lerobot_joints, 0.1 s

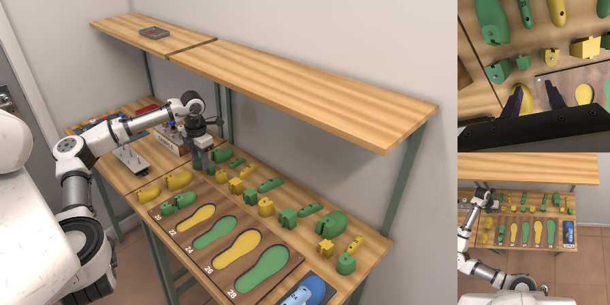R joints -75 100 81 94 -101 -99 -20, 708 239 81, -1 -1 -100, 0 -100 1, 45. Torso joints 520. Base. Camera 228 -512 765, 51 63 -59, 75 -66 -6
{"j1.pos": -75.1, "j2.pos": 99.7, "j3.pos": 80.9, "j4.pos": 94.1, "j5.pos": -101.1, "j6.pos": -98.5, "j7.pos": -20.4, "grip.pos": 41, "t1.pos": 519.8, "forward.pos": 0.0, "left.pos": 0.0, "turn_left.pos": 0.0}

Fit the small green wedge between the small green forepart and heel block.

{"j1.pos": -69.8, "j2.pos": 99.7, "j3.pos": 83.1, "j4.pos": 85.5, "j5.pos": -99.1, "j6.pos": -97.6, "j7.pos": -17.1, "grip.pos": 41, "t1.pos": 519.7, "forward.pos": 0.0, "left.pos": 0.0, "turn_left.pos": 0.0}
